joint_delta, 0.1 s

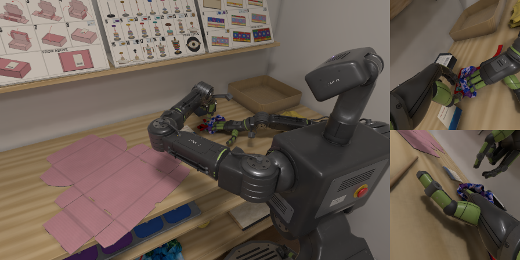R joints 55 32 -69 95 42 -40 19, 556 -13 718, 26 18 -95, 65 69 31, 95, tips 120 35 37, 26 139 101, 4 150 106, -18 144 97, -24 37 55. L joints 87 32 -83 88 72 -56 25, 594 61 855, 7 -6 -100, -82 56 -9, 26, tips 15 -26 124, 23 -68 125, 6 -68 125, -10 -40 66, -22 -39 60. Torso joints 265. Base. Camera -291 546 1466, 75 -34 -57, -40 -91 2

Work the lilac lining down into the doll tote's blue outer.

R500500500500500500500501i500500500m500500499r500500500l500500500 L495515498511490502499499t500500500i500500500m500500500r500500500l500500500
